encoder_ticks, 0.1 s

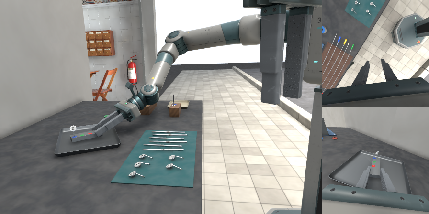R joints 79 77 -117 99 -20 -32 -61, 681 -608 27, 89 -16 -42, -18 -98 0, 36. L joints 102 15 -89 74 -80 97 -40, 687 53 251, -1 1 -100, -99 15 1, 44. Torso joints 666. Camera 1046 198 322, -63 -74 -24, -75 66 -4
2951,2924,719,3170,1821,1679,1356,36,3205,2224,1033,2885,1135,3155,1594,44,666

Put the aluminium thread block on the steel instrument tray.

2941,2920,722,3165,1808,1677,1369,26,3205,2225,1033,2886,1135,3155,1594,44,666
